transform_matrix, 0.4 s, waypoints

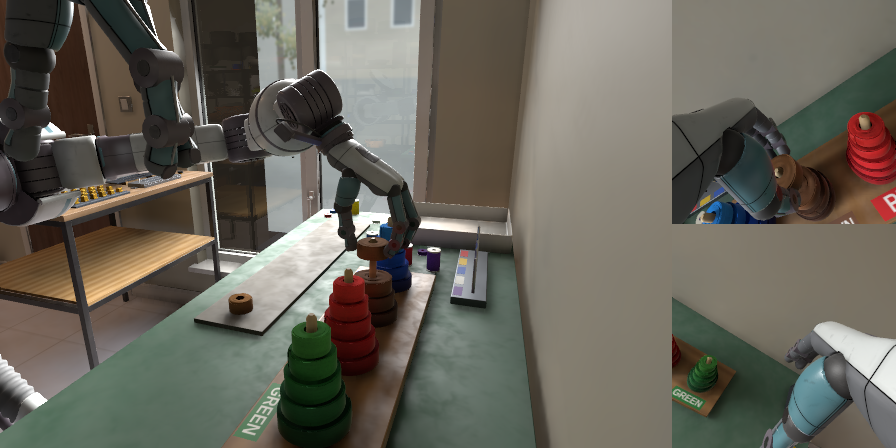R 784 -230 1214, 0 0 -100, 100 0 0, 119, tips 21 -14 152, 30 130 154, 6 130 155. L 882 188 1007, 0 0 -100, -100 2 0, 48, tips 21 -23 153, 30 -89 154, 5 -92 154. Base. Camera 1054 -468 1246, -32 90 -29, 94 33 -1
right matrix: 0.001 1.000 -0.001 0.784 1.000 -0.001 0.001 -0.230 0.001 -0.001 -1.000 1.214; gripper: 0.119; thumb: 0.021 -0.014 0.152; index: 0.030 0.130 0.154; middle: 0.006 0.130 0.155
left matrix: -0.019 -1.000 -0.002 0.882 -1.000 0.019 -0.001 0.188 0.001 0.002 -1.000 1.007; gripper: 0.048; thumb: 0.021 -0.023 0.153; index: 0.030 -0.089 0.154; middle: 0.005 -0.092 0.154
base: 0.000 0.000 0.000

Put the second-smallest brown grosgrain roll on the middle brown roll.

right matrix: 0.001 1.000 -0.001 0.784 1.000 -0.001 0.000 -0.230 0.000 -0.001 -1.000 1.214
left matrix: -0.019 -1.000 -0.002 0.882 -1.000 0.019 -0.001 0.189 0.001 0.002 -1.000 0.972; gripper: 0.033; thumb: 0.021 -0.041 0.150; index: 0.030 -0.079 0.152; middle: 0.006 -0.084 0.153
